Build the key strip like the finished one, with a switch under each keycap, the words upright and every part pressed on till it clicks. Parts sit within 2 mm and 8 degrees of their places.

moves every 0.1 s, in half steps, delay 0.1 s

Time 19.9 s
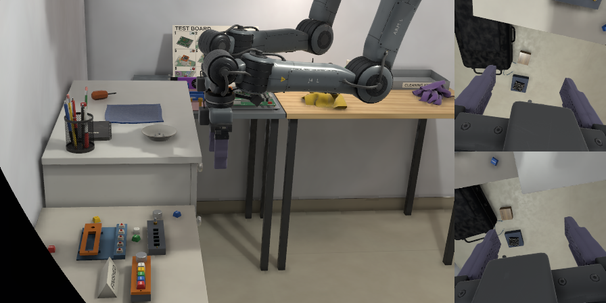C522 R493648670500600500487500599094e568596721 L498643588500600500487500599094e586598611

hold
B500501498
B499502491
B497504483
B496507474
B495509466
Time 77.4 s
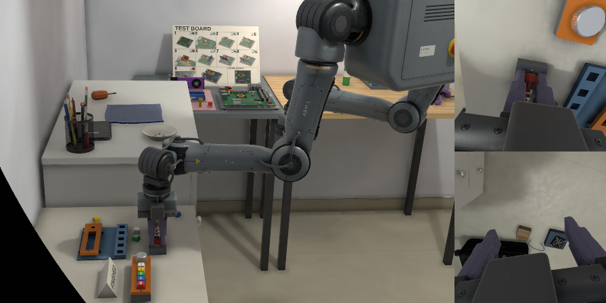C522 R559696735500600500585500552094e637644688 L462705596500600501401500486017e543647603

hold
hold
hold
L500498500
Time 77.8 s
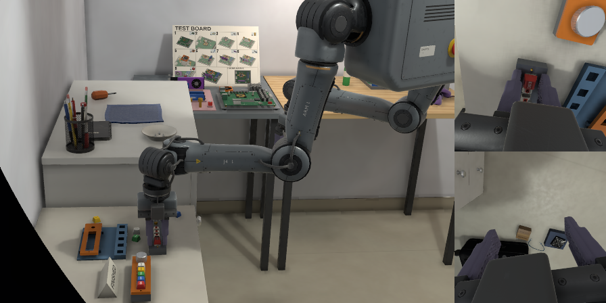C522 R559696735500600500585500552094e637644688 L462705596500600501401500486030e543647604

L500494500500502500500
L500474502500508500500
L501456508500522500500
L504466521498552500500
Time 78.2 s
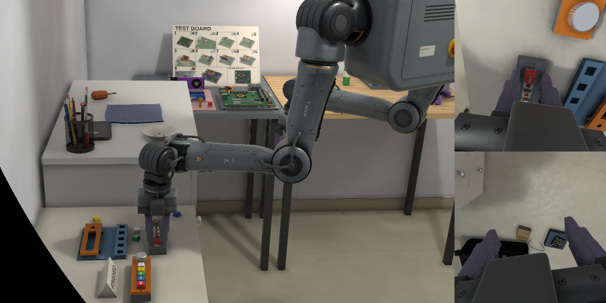C522 R559696735500600500585500552094e637644688 L462699597500600501400500494030e544647598

L507488535500582500500
L508500543502594500500
L508504543500596500500
L506504539500596500500
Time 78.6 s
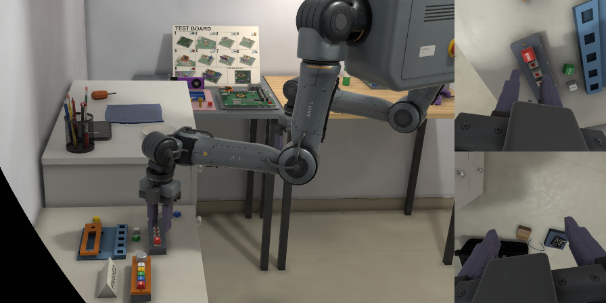C522 R559696735500600500585500552094e637644689 L464698605500600500419500558030e548648600

L506504539500594500500
L508504541500594500500
L506502541500596500500
L506504541500596500500
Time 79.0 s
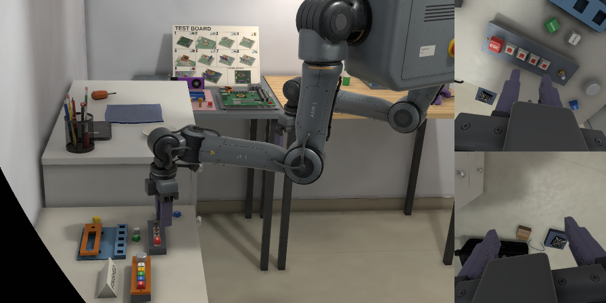C522 R559696735500600500585500552094e637644688 L465699613500600500470500595030e551648602

L506504541502596500500
L508504541502596500500
L508502539500594500500
L506502539500594500500
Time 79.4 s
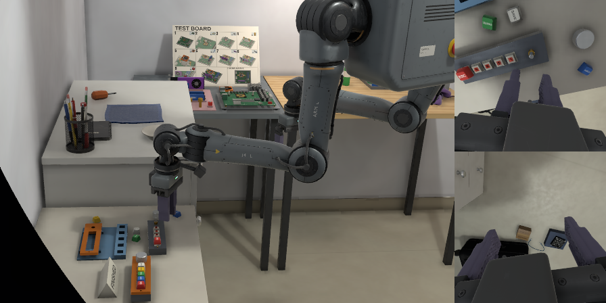C522 R559696735500600500585500552094e637644688 L467700623500600500550500587030e555648607

L506504541500596500500
L506504541500596500500
L506504541500596500500
L506504539502594500500
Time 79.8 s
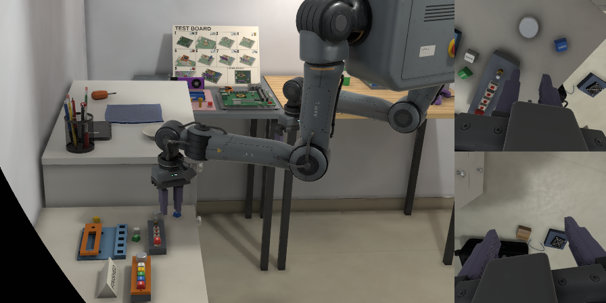C522 R559696735500600500585500552094e637644688 L468700631500600499592500538030e555649609

L506504539502594500500
L508504541500594500500
L508504539500592500500
L505508531500576500500
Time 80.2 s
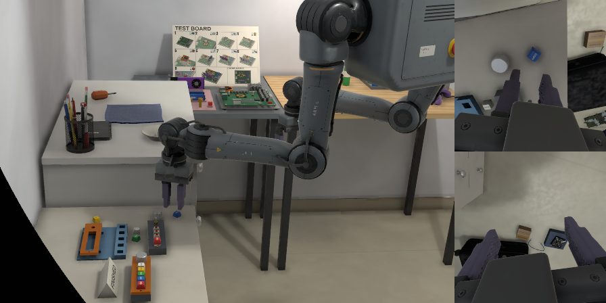C522 R559696735500600500585500552094e637644689 L469701641500600500591500459030e555648613

L504512522500554500500
L501512512500530500500
L500512504
L500506500
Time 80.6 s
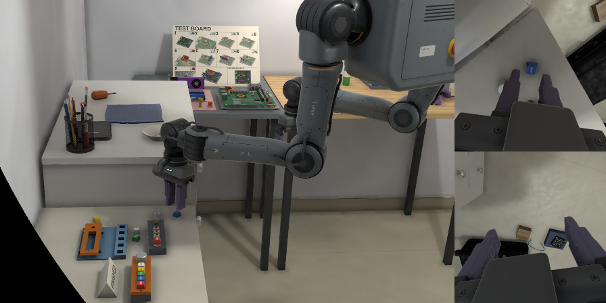C522 R559696735500600500585500552094e637644688 L470704644500600500577500436030e553648613

hold
hold
L502516498500492500500
L502530498500486500500
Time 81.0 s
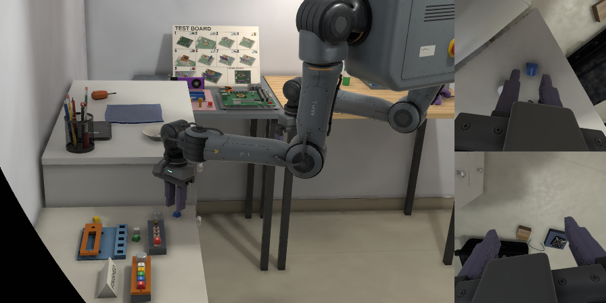C522 R559696735500600500585500552094e637644688 L470704644500600500578500437030e554648613

L502530498
L500524498
L498514500
hold
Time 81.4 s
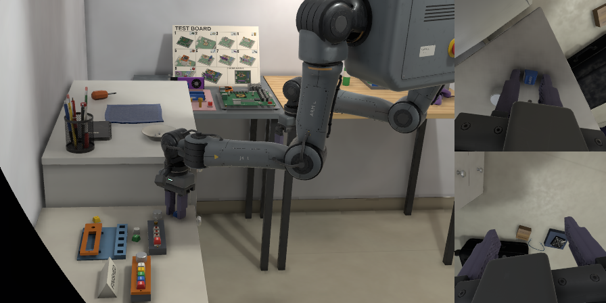C522 R559696735500600500585500552094e637644688 L470711644500600499581500441030e553648610

hold
L500500500500500500470
hold
hold
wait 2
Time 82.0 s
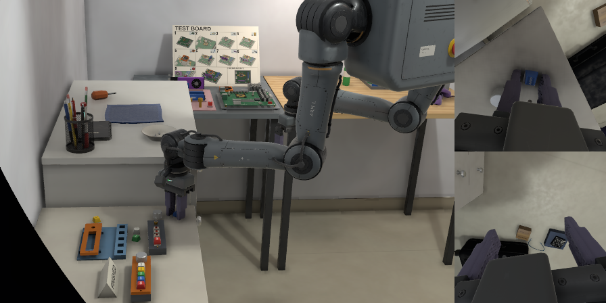C522 R559696735500600500585500552094e637644688 L470711644500600500581500441017e553648610

hold
hold
hold
L500472500500496500500
L500446496500488500500
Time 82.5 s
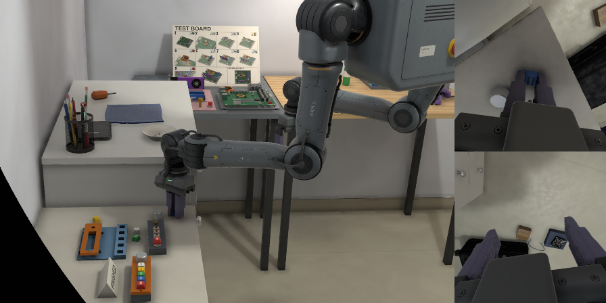C522 R559696735500600500585500552094e637644688 L470710643500600499581500442017e553648610

L497446486500458500500
L493462471500426498500
L491480465500410498500
L491492465500406500500
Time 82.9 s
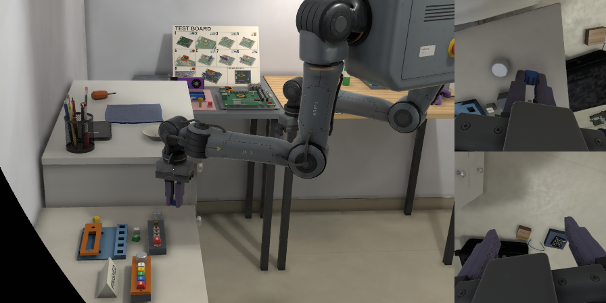C522 R559696735500600500585500552094e637644688 L469700638500600500599500488017e555648613

L494498463500404502500
L494498463500404500500
L491498465498404500500
L491498465498404500500
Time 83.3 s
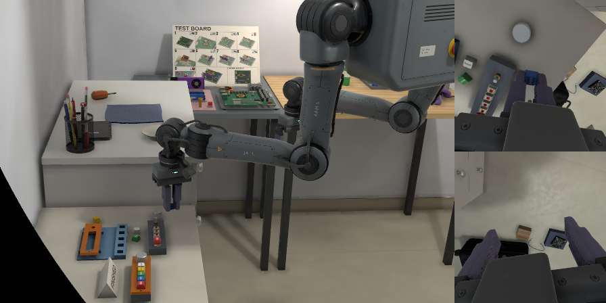C522 R559696735500600500585500552094e637644688 L467699631500600500581500558017e555649609

L492500463500404500500
L492500463500404500500
L491498465500404500500
L493498465500404500500e484498480
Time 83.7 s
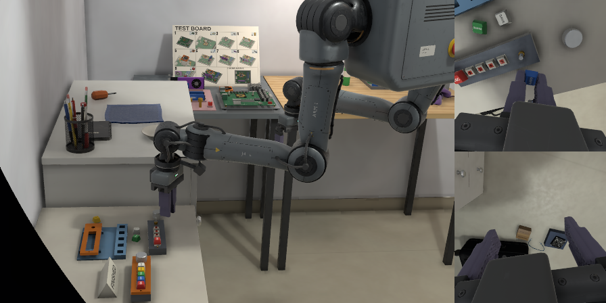C522 R559696735500600500585500552094e637644688 L466699623500600500530500595017e554648607

L493498465500404500500
L491498465500404500500
L491498465500404500500
L491498465498406500500
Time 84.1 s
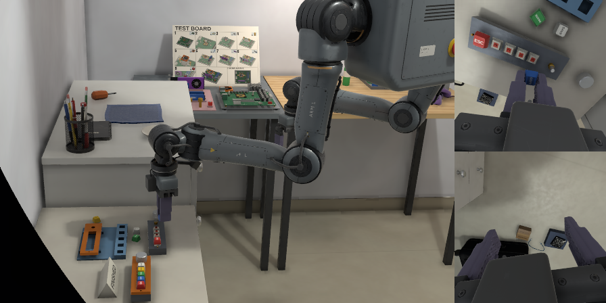C522 R559696735500600500585500552094e637644688 L464698616500600500457500590017e551648603

L492498463498404498500
L492498463500404500500
L491498465500404500500
L493500467500408500500
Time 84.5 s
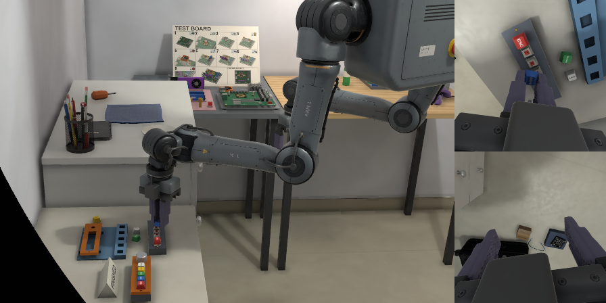C522 R559696735500600500585500552094e637644688 L462698607500600500404500529017e545647598

L493504471500424500500
L496508479500444500500
L499512490500470500500
L500512498
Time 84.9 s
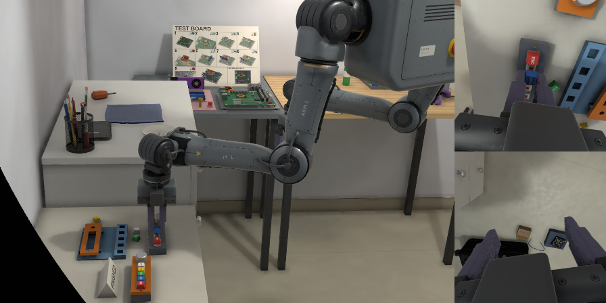C522 R559696735500600500585500552094e637644688 L461699602500600500401500486017e543646598

hold
hold
hold
L498510500
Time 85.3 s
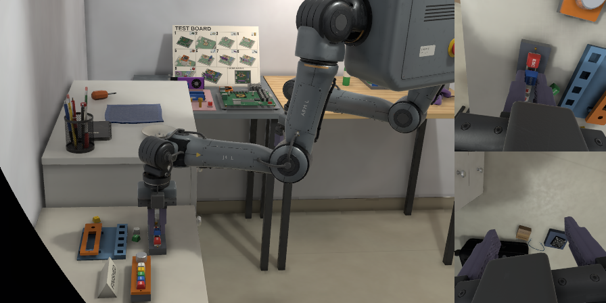C522 R559696735500600500585500552094e637644688 L461700602500600500401500485017e543647599

L498520500500502500500
L500520502
L500518500
L500518500
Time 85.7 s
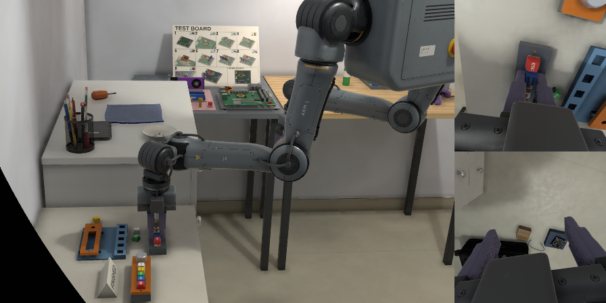C522 R560696735500600500585500552094e637644689 L461704602500600500401500486017e543647604

L500518500
L498518500
hold
hold
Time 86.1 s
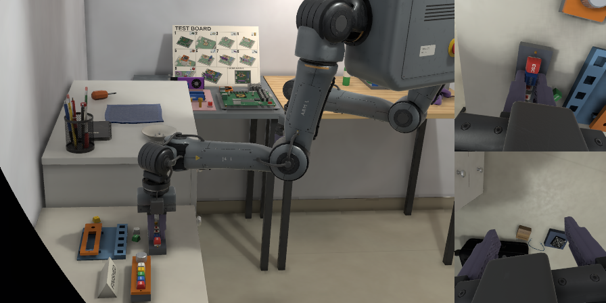C522 R559696735500600500585500552094e637643688 L461705602501600500401501486017e542647604

L498510498
L498502500500500502513
L498500500
hold
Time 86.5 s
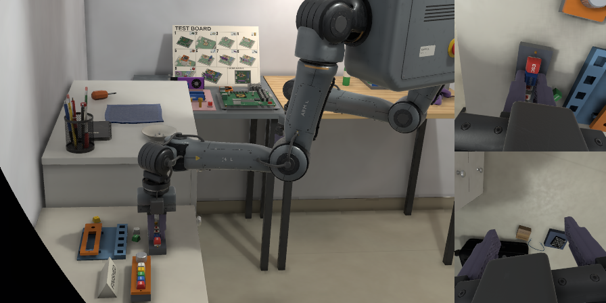C522 R560696735500600500585500552094e637644688 L461705602501600500401501486017e542647604

hold
hold
hold
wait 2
L500496500500498500500
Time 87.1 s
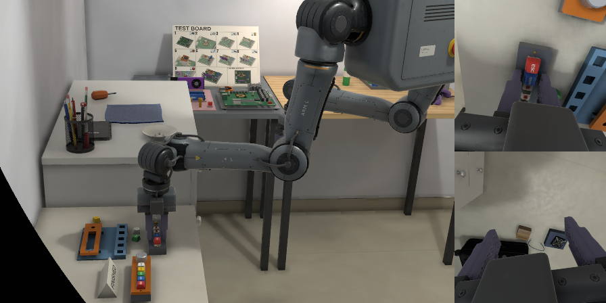C522 R559696735500600500585500552094e637644688 L461705602500600500401500486030e542647604

L496474502500490500500
L489458505500476502500
L475472512500446500500e472492477
L464498520500416500500e460494514
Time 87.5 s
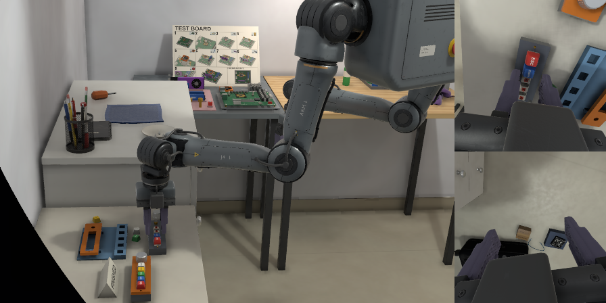C522 R559696735500600500585500552094e637644688 L459699603499600500404499472030e539646598

L457510524500404500500e456494536
L458514522500406500500e457492544
L466516517500422500500e465492545
L477516514500442500500
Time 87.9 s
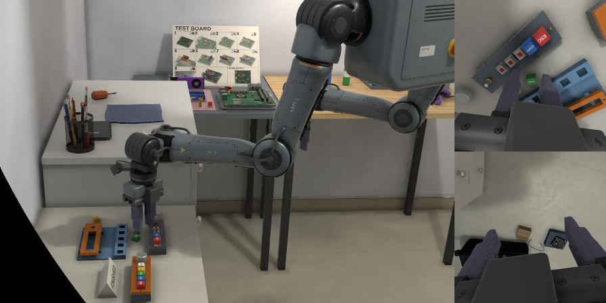C522 R559696735500600500585500552094e637644689 L451701607500600500438500421030e532645605

L489516507500468500500
L496514502
hold
hold
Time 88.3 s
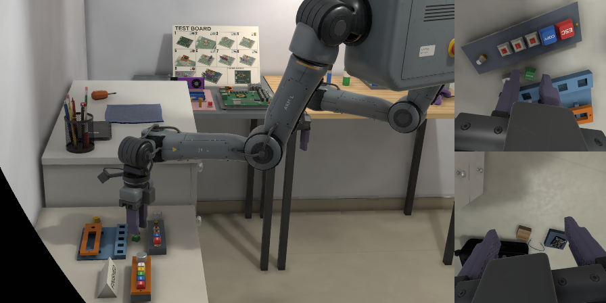C522 R559696735500600500585500552094e637644688 L448704609500600500462500407030e527643612

L500500500
hold
L500502500
L498514500
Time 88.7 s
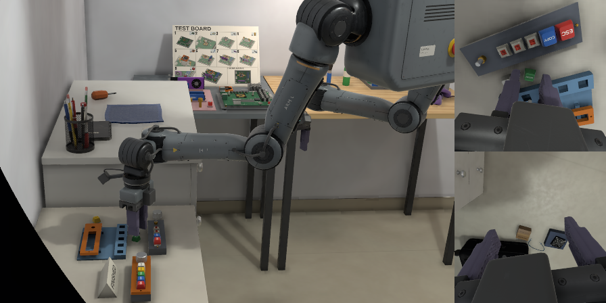C522 R559696735500600500585500552094e637644688 L448705609500600500462500408030e528643612

L500528500
L502530500
L502524500500502502500
L500514500
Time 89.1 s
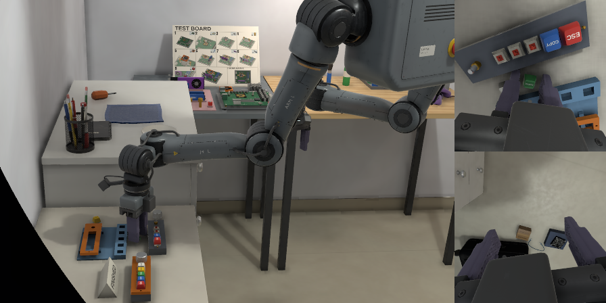C522 R559696735500600500585500552094e637644688 L448710609500600500462500408030e528643617

hold
hold
L498500498500500500470
hold
hold
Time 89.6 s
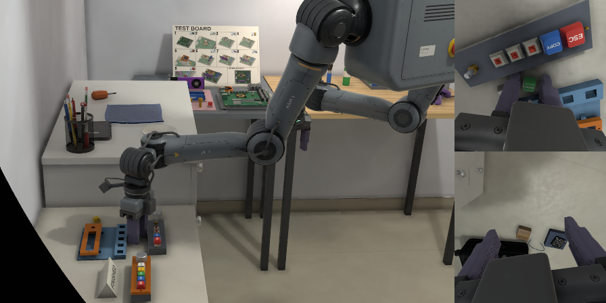C522 R559696735500600500585500552094e637644688 L448711609499600500461500408030e528643619

hold
hold
hold
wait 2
L502474500
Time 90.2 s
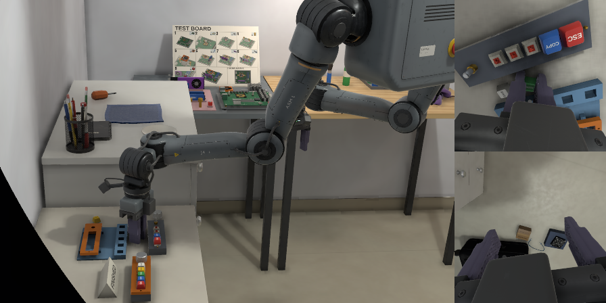C522 R559696735500600500585500552094e637644688 L448711609499600500461500408017e528643619

L504452500500508500500
L516452500500538500500
L532464501500570498500
L542482504500586498500
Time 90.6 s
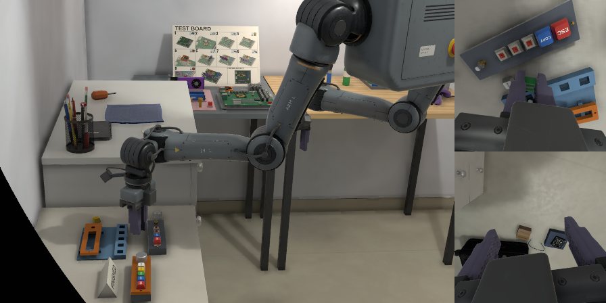C522 R559696735500600500585500552094e637644688 L449703609499600500450499414017e530644610

L542496506500590498500
L540500506500590500500
L540500502502588500500
L540500502502588500500
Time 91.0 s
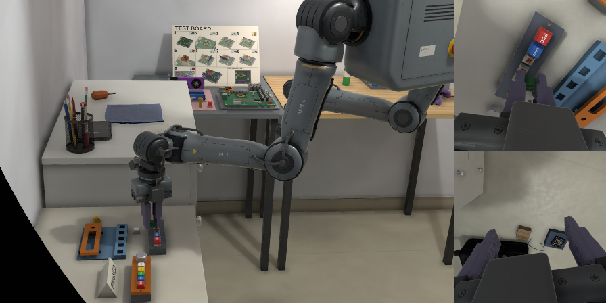C522 R559696735500600500585500552094e637644688 L458701610500600500407500464017e542647603

L540500502500590500500
L540500504500590500500
L540502504500590500500
L538506502500586500500
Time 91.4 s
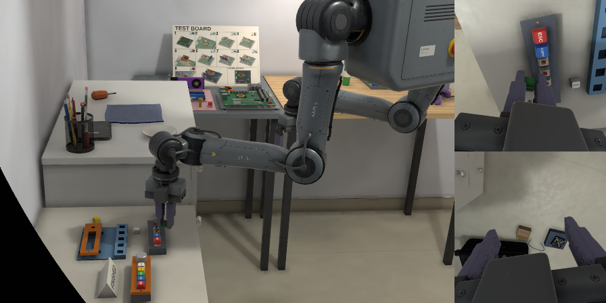C522 R559696735500600500585500552094e637644688 L468701611500600501408500540017e557648603

L534514501500578500500
L522528502500554500500
L512540501500526500500
L502532500500508500500
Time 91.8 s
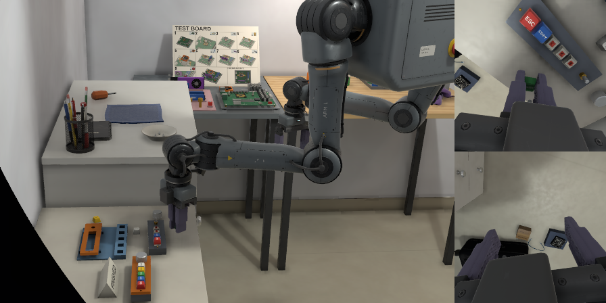C522 R560696735500600500585500552094e637644688 L474704611500600500437500578017e563648606

L500518502
L500508500
hold
hold
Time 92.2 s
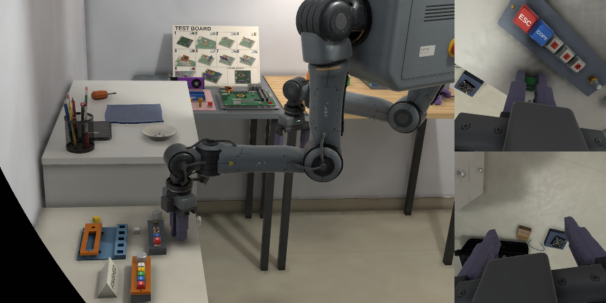C522 R559696735500600500585500552094e637644688 L475709611500600500440500580017e563648608

hold
L498508500
L500514500
L500510500
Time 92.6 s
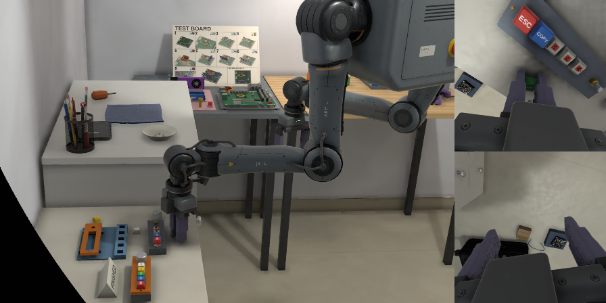C522 R559696735500600500585500552094e637644688 L474710611500600500440500580017e563648608

hold
hold
L500500500
L500500500500500500513
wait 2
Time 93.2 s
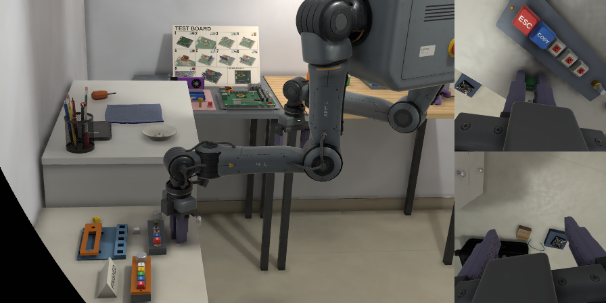C522 R559696735500600500585500552094e637644688 L475711611500600500440500580017e563648609

hold
hold
hold
L500496500
L500476500500502500500
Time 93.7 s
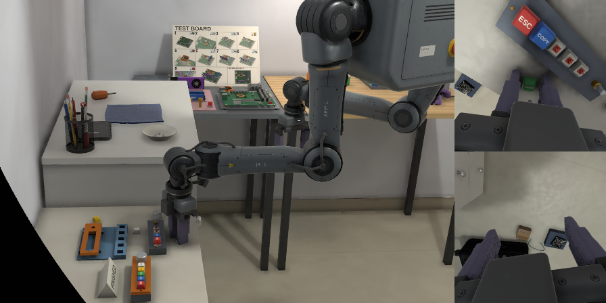C522 R559696735500600500585500552094e637644688 L475711611500600500440500580030e563648609

L500456500500510500500
L500456500500542500500
L502470502500574500500
L502486504500586500500
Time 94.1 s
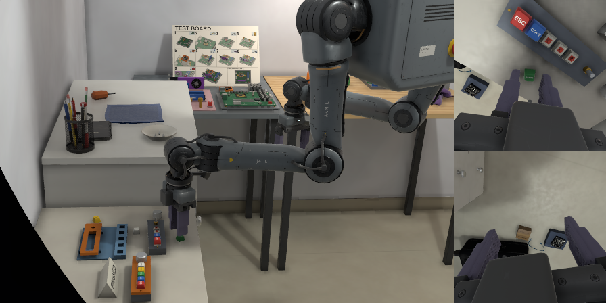C522 R559696735500600500585500552094e637644688 L474704611500600500452500588030e564648606

L502496504500588500500
L500500504500590500500
L500500504500590500500
L500500504500590500500
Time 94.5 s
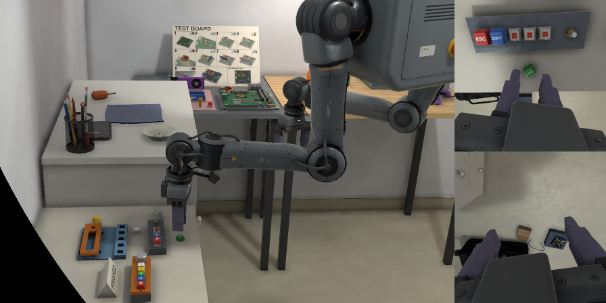C522 R559696735500600500585500552094e637644688 L475702612500600500526500596030e565648609

L500502502500586500500
L500506502500568500500
L500510502500548500500
L500512500500526500500
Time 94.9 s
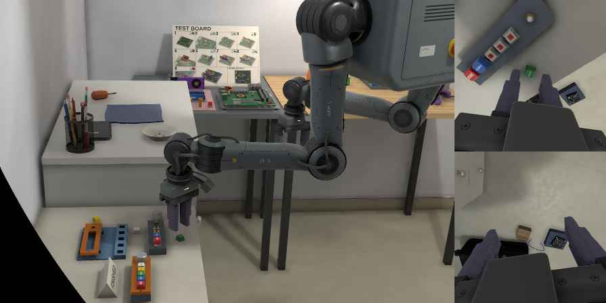C522 R559696735500600500585500552094e637644688 L475702612500600500572500569030e565648611

L502512500
hold
L500502500
hold
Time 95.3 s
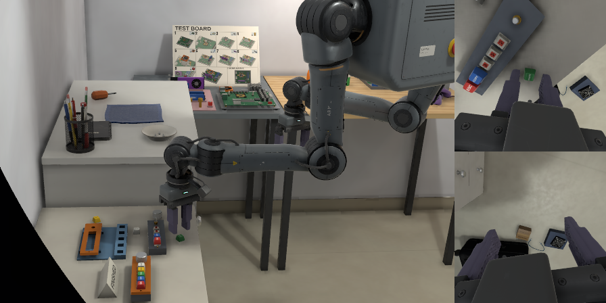C522 R559696735500600500585500552094e637644688 L475704612500600500580500560030e565648611

hold
L500514500
L500528500
L500530500
L500522500
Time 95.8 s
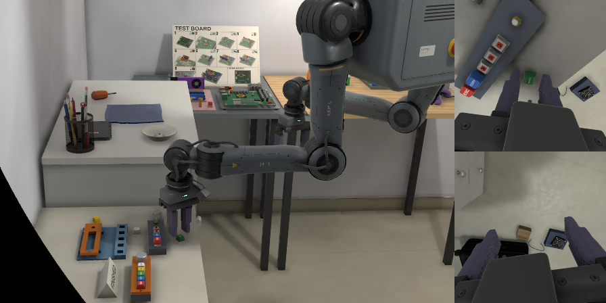C522 R559696735500600500585500552094e637644688 L475708613500600500579500561030e565648610

L500514500
hold
hold
L500500500500500500470
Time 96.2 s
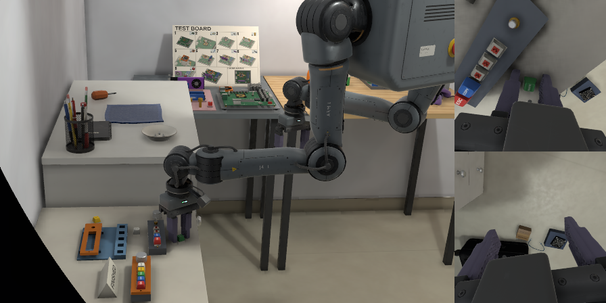C522 R559696735500600500585500552094e637644688 L475711612500600500579500561030e564648609

hold
hold
hold
hold
hold
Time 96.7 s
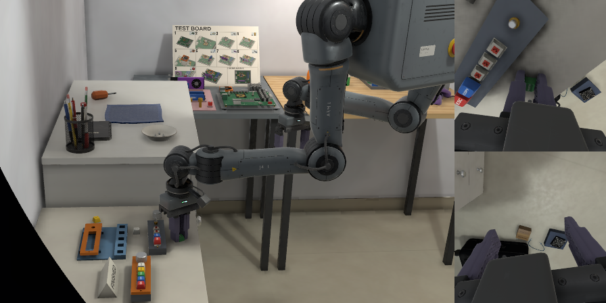C522 R559696735500600500585500552094e637644688 L475711612500600500579500561017e564648609

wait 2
L498474500500502500500
L490448497500510500500
L463444486500536500500
L438454474500562500500
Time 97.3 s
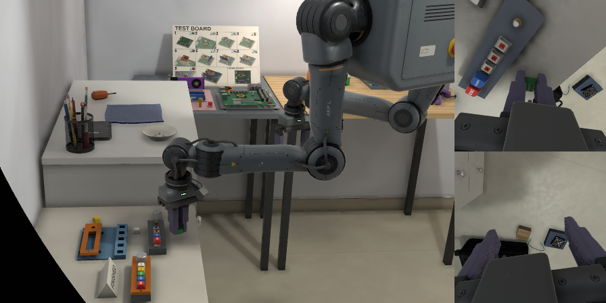C522 R560696735500600500585500552094e637644688 L471703611500600500587500550017e561648612

L434472473500564500500
L450492479500550500500
L475508487498528500500
L494512495
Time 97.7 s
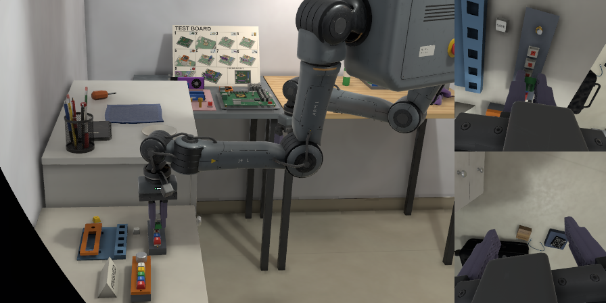C522 R559696735500600500585500552094e637644688 L460700607500600500599500515017e549648613

L500508500500502500500
hold
hold
hold
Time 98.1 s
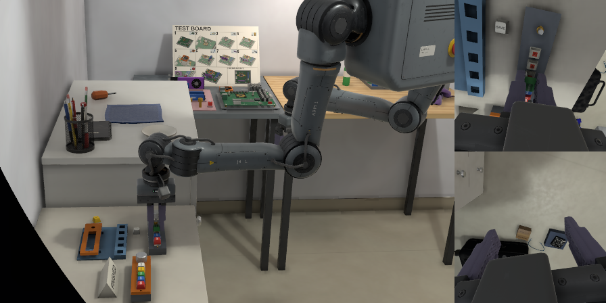C522 R559696735500600500585500552094e637644688 L460701607500600500599500514017e549648612

L502510500
L502518500
L502520500
L500518500
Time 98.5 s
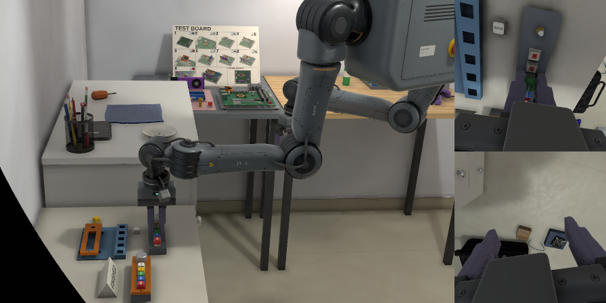C522 R559696735500600500585500552094e637644688 L461703607501600500599500514017e549648612

L500518500
L500520500
hold
L500518500502500502500
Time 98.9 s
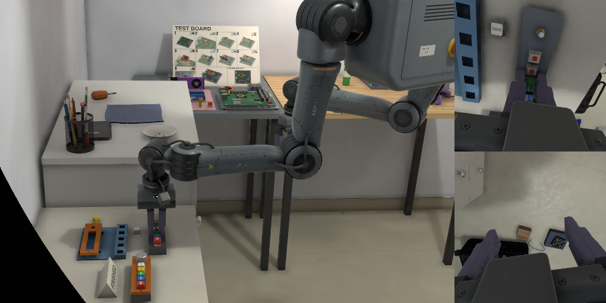C522 R559696735500600500585500552094e637643688 L460705607501600499599499514017e549648611

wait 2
L500510500
L500502500500500502513
L500500500
hold
